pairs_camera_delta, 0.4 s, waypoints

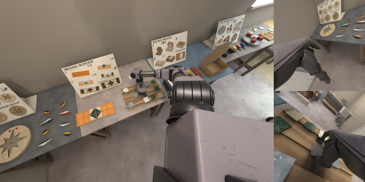R 56 16 944, 0 48 88, 32 83 -45, 26, tips 15 18 108, 23 75 109, 5 44 73, -11 40 65, -27 37 59. L -448 485 371, 0 48 88, 98 18 -10, 72, tips 15 12 123, 26 -105 125, 5 -44 74, -11 -40 66, -27 -38 60. Base. Head -78 61. Camera 848, 0 -48 -88

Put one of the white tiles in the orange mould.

R: position x=-22 y=-14 z=-47 rotation rx=+0.1 ry=+2.2 rz=+4.0 grip=-15 thumb thumb_x=+1 thumb_y=+6 thumb_z=+0 index index_x=+0 index_y=-6 index_z=-1 middle middle_x=+0 middle_y=+0 middle_z=-5 ring ring_x=+0 ring_y=+1 ring_z=-3 little little_x=+0 little_y=+1 little_z=-3 | L: position x=+0 y=+0 z=+0 thumb thumb_x=+0 thumb_y=+0 thumb_z=+0 index index_x=+0 index_y=+1 index_z=+0 middle middle_x=+0 middle_y=+0 middle_z=+0 ring ring_x=+0 ring_y=+0 ring_z=+0 little little_x=+0 little_y=+0 little_z=+0 | base forward=+0 left=+0 turn_left=+0.0 | head pan=+0.1 tilt=+0.0
